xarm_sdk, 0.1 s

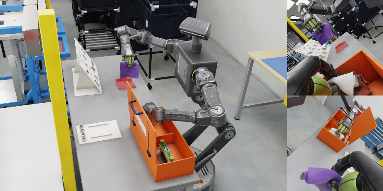R 408 -167 261, 0 -1 -100, -6 100 -1, 2, tips 16 41 122, 24 59 124, 6 59 124, -10 43 56, -22 42 51. L 359 216 119, 4 -41 -91, -10 90 -42, 0, tips 16 -42 123, 23 -58 125, 6 -56 125, -10 -43 56, -22 -42 51. Base. Camera 775 1671 1257, -21 -81 -55, -97 23 3
right.set_servo_cartesian([408.1, -167.2, 260.9, -179.4, 0.0, -176.8])
right.set_gripper_position(20)
right.move_thumb(15.9, 41.4, 122.4)
right.move_index(23.9, 58.7, 124.4)
right.move_middle(6.3, 58.6, 124.1)
right.move_ring(-10.1, 42.7, 55.9)
right.move_little(-21.7, 41.5, 50.9)
left.set_servo_cartesian([359.3, 215.6, 118.8, -155.4, -0.1, -173.9])
left.set_gripper_position(0)
left.move_thumb(15.7, -41.8, 122.5)
left.move_index(23.5, -57.8, 125.0)
left.move_middle(5.6, -55.8, 124.6)
left.move_ring(-10.1, -42.6, 55.8)
left.move_little(-21.8, -41.8, 50.5)
base.move(0.0, 0.0, 0.0)

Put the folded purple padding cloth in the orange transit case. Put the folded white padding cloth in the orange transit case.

right.set_servo_cartesian([408.0, -167.2, 260.9, -179.4, 0.0, -176.7])
right.set_gripper_position(0)
right.move_thumb(17.4, 55.8, 116.5)
right.move_index(22.4, 51.3, 121.8)
right.move_middle(5.8, 50.8, 120.7)
right.move_ring(-10.2, 42.9, 55.6)
right.move_little(-21.4, 41.5, 51.0)
left.set_servo_cartesian([358.3, 220.8, 116.7, -155.5, 0.0, -173.9])
left.move_thumb(17.6, -56.9, 116.4)
left.move_index(21.7, -48.3, 121.6)
left.move_middle(5.7, -47.8, 120.4)
left.move_ring(-10.3, -42.8, 55.6)
left.move_little(-21.3, -41.4, 51.2)
base.move(-0.2, 0.1, 0.0)
